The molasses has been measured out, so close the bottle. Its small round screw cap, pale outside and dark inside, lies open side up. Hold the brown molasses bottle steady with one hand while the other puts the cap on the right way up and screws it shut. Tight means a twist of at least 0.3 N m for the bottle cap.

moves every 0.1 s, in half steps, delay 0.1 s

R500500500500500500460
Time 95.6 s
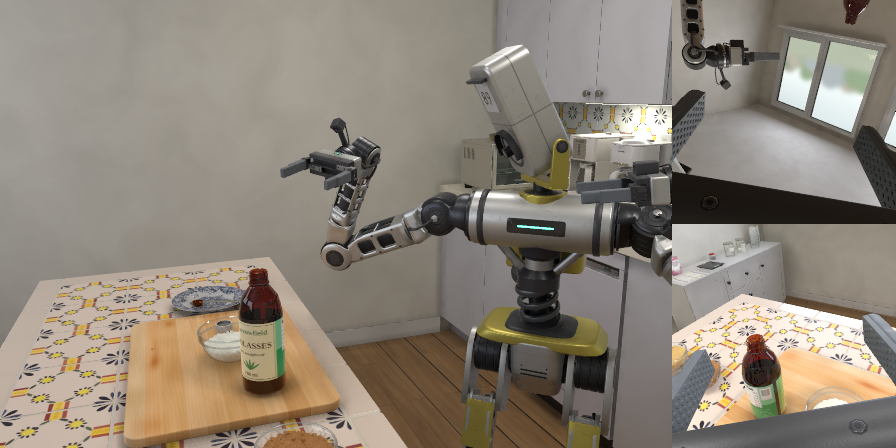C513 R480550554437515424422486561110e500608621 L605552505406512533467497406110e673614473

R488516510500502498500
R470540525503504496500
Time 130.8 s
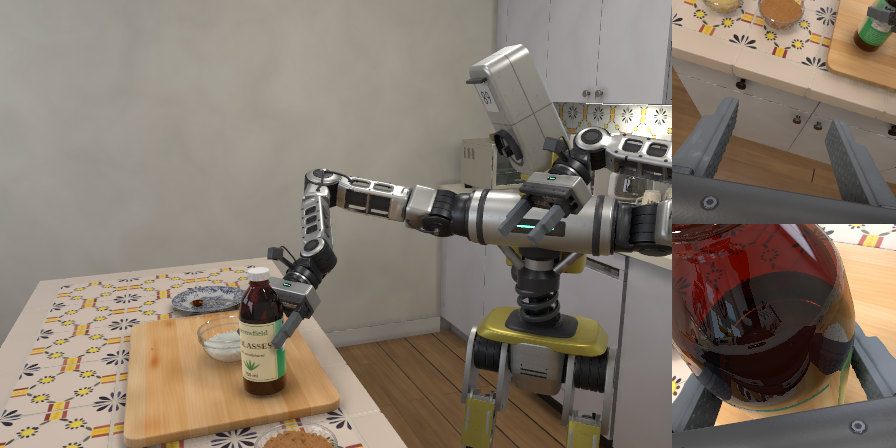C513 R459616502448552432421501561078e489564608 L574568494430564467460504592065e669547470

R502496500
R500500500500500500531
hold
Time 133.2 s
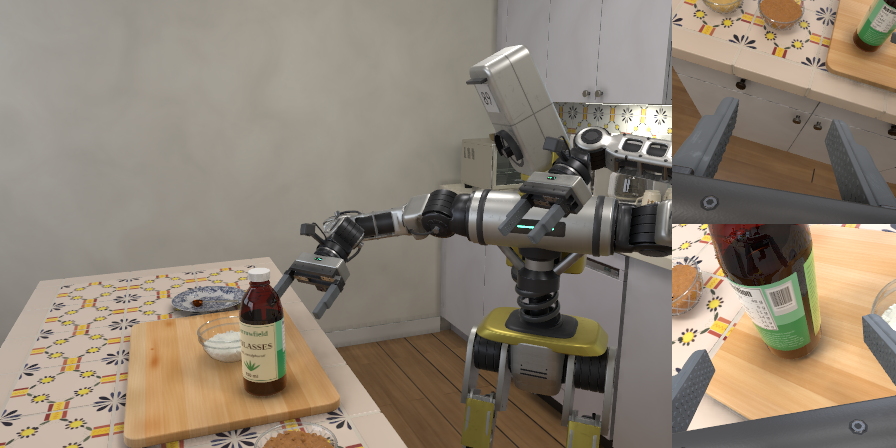C513 R474610522448552432421501561109e501597630 L574568494430564467460504592065e669547470

hold
hold
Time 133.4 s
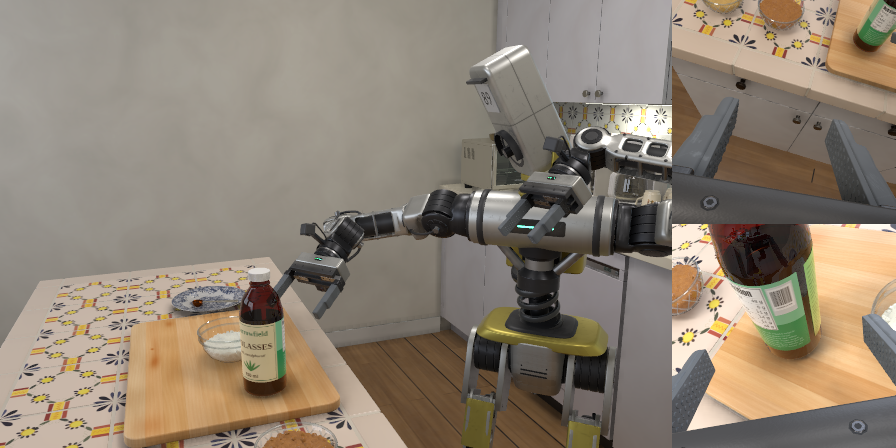C513 R474610522448552432421501561109e501597630 L574568494430564467460504592065e669547470

hold
hold
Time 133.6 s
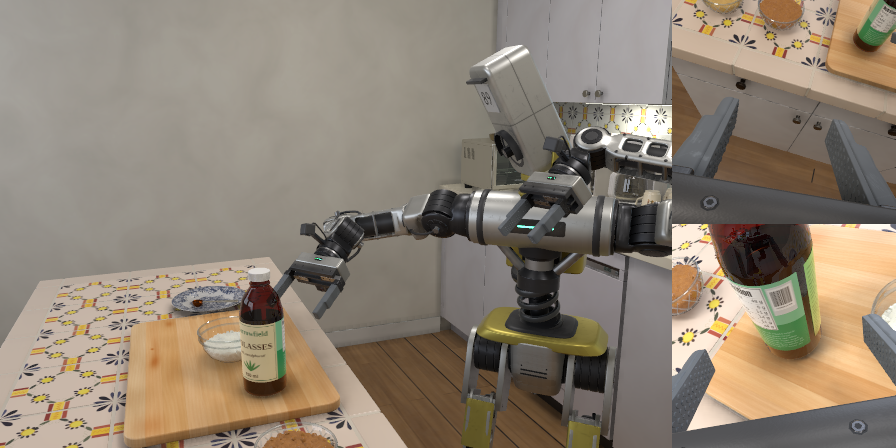C513 R474610522448552432421501561109e501597630 L574568494430564467460504592065e669547470

hold
hold
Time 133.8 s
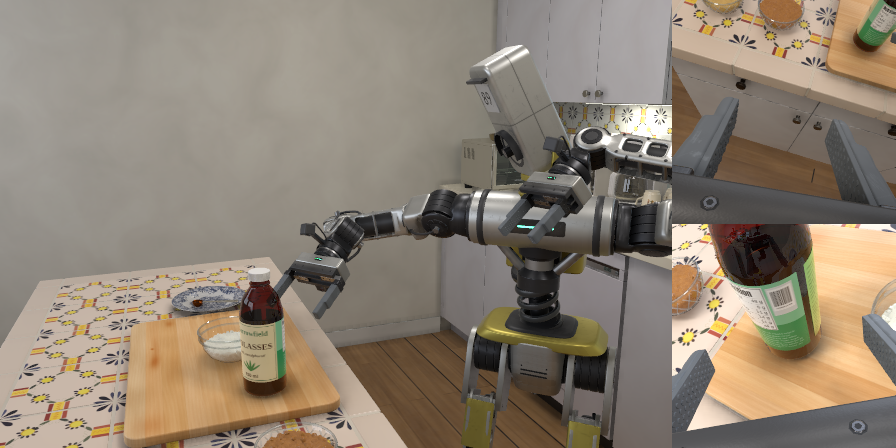C513 R474610522448552432421501561109e501597630 L574568494430564467460504592065e669547470

done
